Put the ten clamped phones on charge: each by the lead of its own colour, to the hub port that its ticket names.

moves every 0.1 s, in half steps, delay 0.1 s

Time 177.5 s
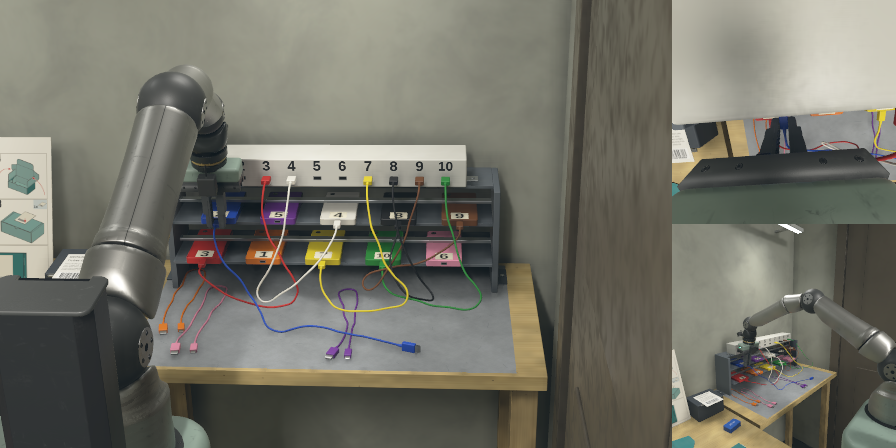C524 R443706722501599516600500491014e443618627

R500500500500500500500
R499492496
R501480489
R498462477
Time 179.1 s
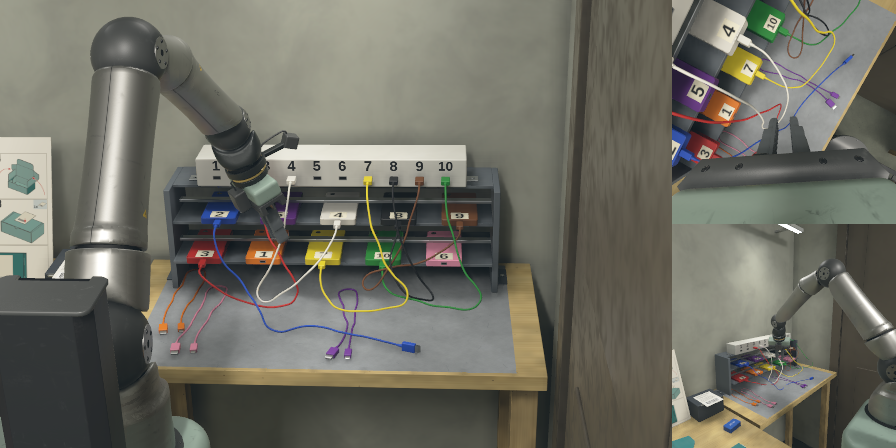C524 R477699686534593515540500409016e433593606

R598538442502568487500e497532535
R598536442501562486500e509536537
R600536440499556487500e516540539
R598538442499546490500
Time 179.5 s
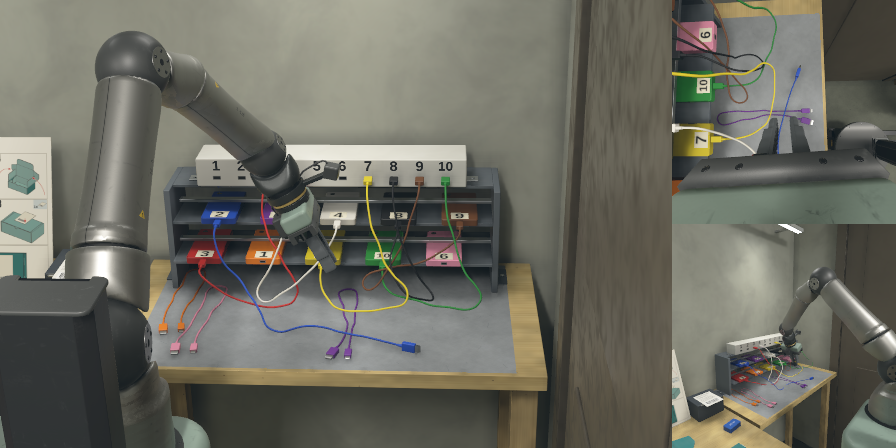C524 R499707673546589496492500400016e433600613

R597538443499534493500
R594538446499526496500
R586542455499522496500
R566550481499516496500
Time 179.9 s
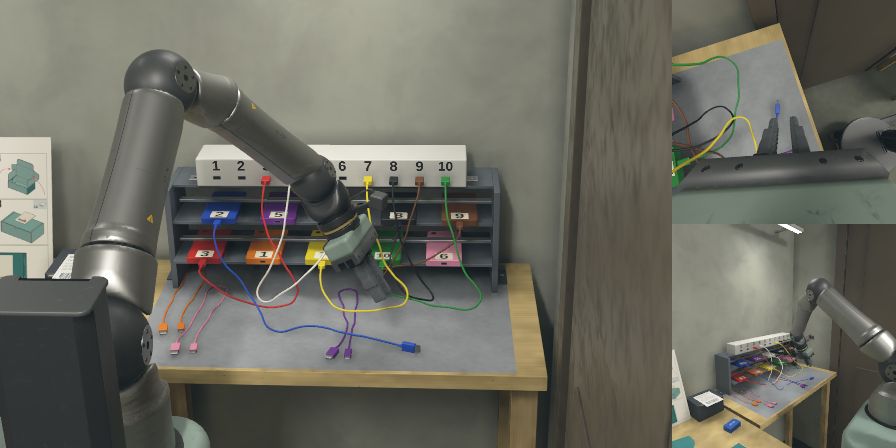C524 R520716661547587483466500406016e440608620

R544558504499510499500
R522562518
R507558523500502500500
R501540516
